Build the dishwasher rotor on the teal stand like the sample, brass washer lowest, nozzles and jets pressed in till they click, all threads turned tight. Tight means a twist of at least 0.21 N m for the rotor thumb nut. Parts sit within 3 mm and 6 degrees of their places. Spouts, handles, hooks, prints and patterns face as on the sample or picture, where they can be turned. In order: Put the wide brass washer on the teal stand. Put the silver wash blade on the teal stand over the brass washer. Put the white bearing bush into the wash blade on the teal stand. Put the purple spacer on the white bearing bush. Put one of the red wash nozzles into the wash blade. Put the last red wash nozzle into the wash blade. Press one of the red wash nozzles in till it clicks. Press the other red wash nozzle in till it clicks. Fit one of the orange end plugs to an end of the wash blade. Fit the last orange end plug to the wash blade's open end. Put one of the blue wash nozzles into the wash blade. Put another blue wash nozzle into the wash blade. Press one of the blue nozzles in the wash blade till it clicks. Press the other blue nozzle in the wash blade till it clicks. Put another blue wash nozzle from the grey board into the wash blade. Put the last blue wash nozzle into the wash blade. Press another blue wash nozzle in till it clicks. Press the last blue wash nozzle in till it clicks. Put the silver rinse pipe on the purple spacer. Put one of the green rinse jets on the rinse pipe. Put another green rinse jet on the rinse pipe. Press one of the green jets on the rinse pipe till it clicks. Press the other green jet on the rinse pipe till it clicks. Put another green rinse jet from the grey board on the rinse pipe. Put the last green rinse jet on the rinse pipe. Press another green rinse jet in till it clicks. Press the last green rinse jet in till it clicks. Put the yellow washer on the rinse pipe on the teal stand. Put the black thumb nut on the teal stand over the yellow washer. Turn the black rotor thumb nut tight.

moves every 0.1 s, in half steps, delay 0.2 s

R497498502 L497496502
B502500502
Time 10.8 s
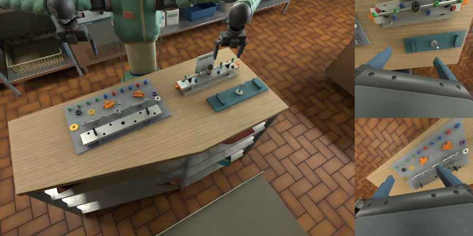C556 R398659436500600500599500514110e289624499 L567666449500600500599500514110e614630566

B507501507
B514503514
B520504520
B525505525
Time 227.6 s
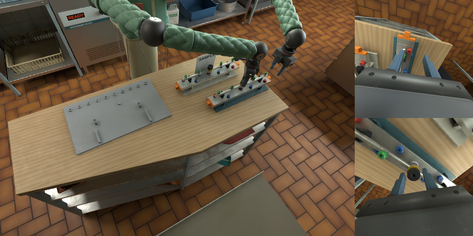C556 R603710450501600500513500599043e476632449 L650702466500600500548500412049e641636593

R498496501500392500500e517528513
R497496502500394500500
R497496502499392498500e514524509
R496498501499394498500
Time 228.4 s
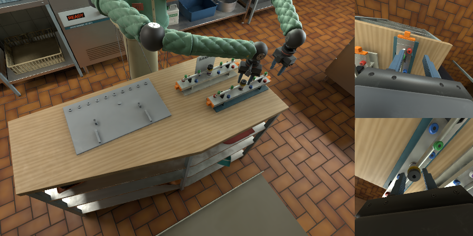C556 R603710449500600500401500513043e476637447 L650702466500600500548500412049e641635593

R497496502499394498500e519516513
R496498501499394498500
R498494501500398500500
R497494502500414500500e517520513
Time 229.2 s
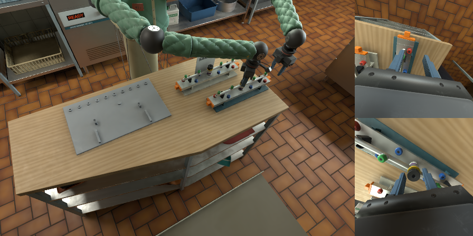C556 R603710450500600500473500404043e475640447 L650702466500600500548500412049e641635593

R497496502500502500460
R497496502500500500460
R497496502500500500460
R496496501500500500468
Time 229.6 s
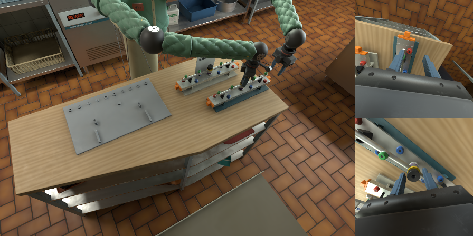C556 R603710450501600500477500403043e475641447 L650702466500600500548500412049e641636593

R496496501500508500500
R496496501500546500500e521506515
R496496501500586500500
R496496501500606500500e525504517
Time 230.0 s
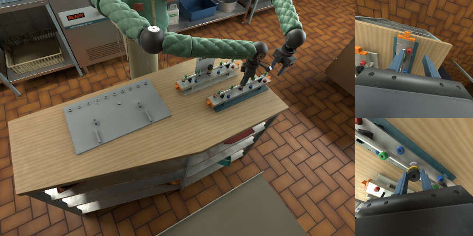C556 R603710450501600500475500403030e475641447 L650702466500600500548500412049e641636593

R497496502500610500500
R497496502500610500500e519506516
R497496502500612500500
R497496502500610500500e523502518
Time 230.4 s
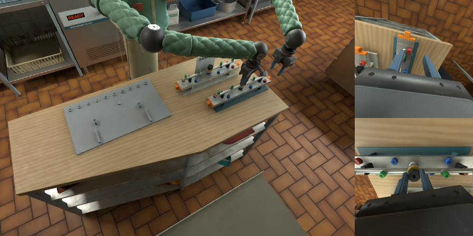C556 R603710450501600500418500442030e475639447 L650702466500600500548500412049e641636593

R498496501502608499500
R498496501502612499500e521508515
R498496501502610499500e521504515
R500496503502610499500
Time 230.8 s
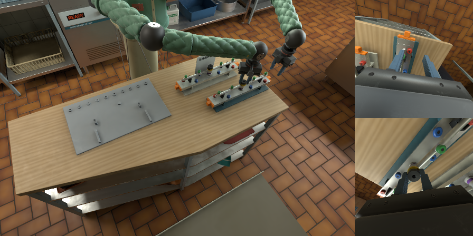C556 R603710450500600500402500520030e476637448 L650702466500600500548500412049e641636593

R501496502500612500500e521504519
R501496502502612499500
R501496502502612499500e519504516
R500496500502612499500
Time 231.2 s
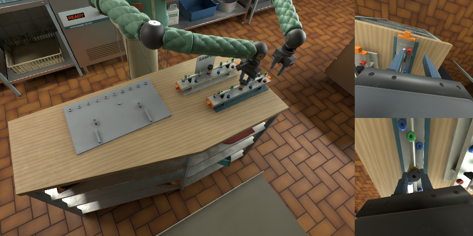C556 R602710450500600500447500585030e476635448 L650702466500600500548500412049e641636593

R500496500500610497500e521500515
R502496499499612498500
R502496499499610498500e520500517
R502496499499614498500
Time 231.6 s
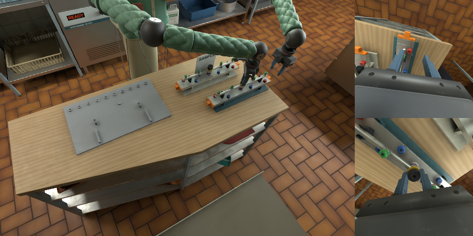C556 R602710450500600500526500597030e477632449 L650702466500600500548500412049e641636593

R502496499499614498500e517500517
R500496500499612498500
R497496502500612500500e521498519
R496496505502612499500
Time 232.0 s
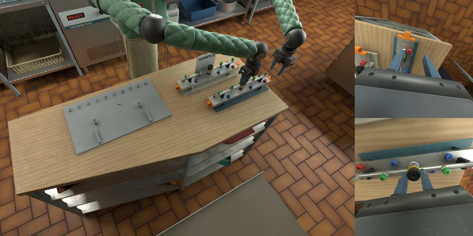C556 R603710449500600500588500548031e477629450 L650702466500600500548500412049e641636593

R498496504500610500500e521502519
R500496503500594500500
R500496503499570498500
R500496500499538498500e518510514
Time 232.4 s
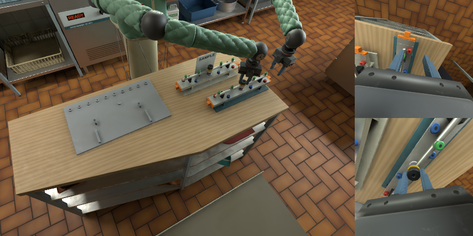C556 R602710449500600500596500472031e478625451 L650702466500600500548500412049e641636593

hold
hold
hold
hold
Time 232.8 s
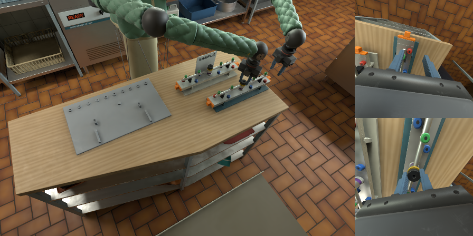C556 R603710450500600500583500444030e479623452 L650702466500600500548500412049e641635593

R500496500500500500500
R500496500499498498500
R500496500499498498515
hold
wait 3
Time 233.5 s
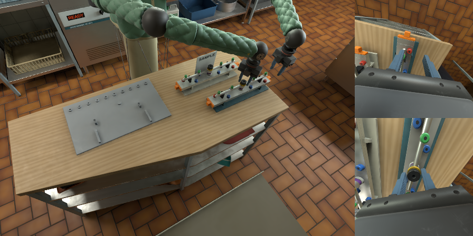C556 R603710450500600500583500444045e479623452 L650702466500600500548500412049e641635593

hold
hold
R496496501
R496496501
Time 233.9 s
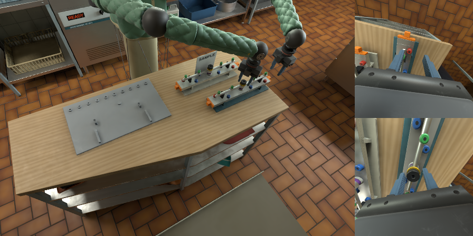C556 R603710450500600499583500444045e479622452 L650702466500600500548500412049e641635593

hold
hold
R497474502 L492480516500500500521
R495450506500500500525 L485460533
R490432520e508482511 L479440553
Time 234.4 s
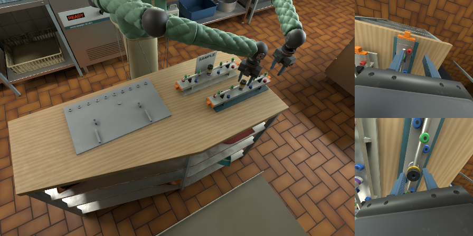C556 R603710450500600499583500444045e478622452 L650702466500600500548500412049e641635593

R483426535e504470512 L476426562
R479422550e501464512 L474422566
R475428560e497466510 L474428563
R474434563e498468511 L479442550
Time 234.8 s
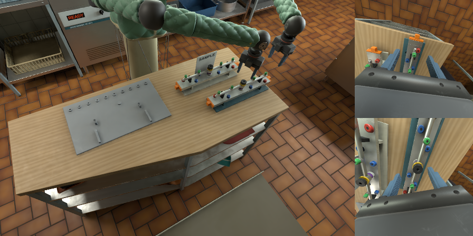C556 R601696455500600499583499444070e476614452 L646689478500600500548500412070e641636603

R476436562e499468513 L485458533
R479448550e504478512 L490476517
R484462536e507490510
R490478520e510504507
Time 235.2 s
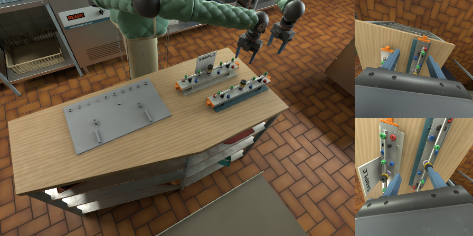C556 R596682468500600499583499444070e472603453 L642679487500600500548500412070e640637612

Re515514507
hold
hold
hold
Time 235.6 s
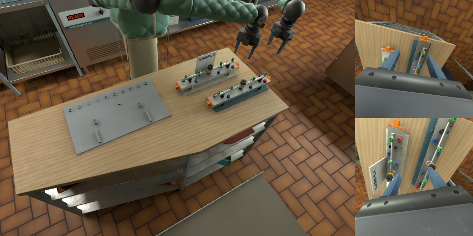C556 R595679471500600499583500444070e470599454 L642679487500600500548500412070e640637613

hold
L497494502
hold
hold
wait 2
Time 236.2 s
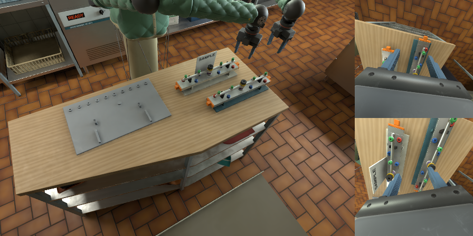C556 R595679471500600499583500444070e470599454 L642678487500600500548500412070e640637613

hold
hold
hold
hold
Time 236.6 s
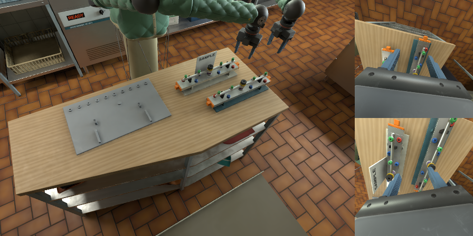C556 R595679471500600499583500444070e470599454 L642678487500600500548500412070e640637613

hold
hold
hold
hold
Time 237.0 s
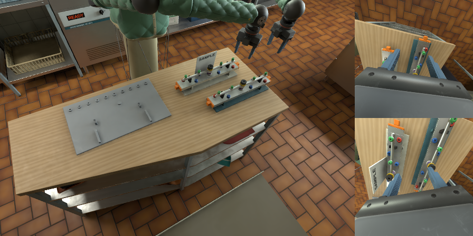C556 R595679471500600499583500444070e470599454 L642678487500600500548500412070e640637613

done
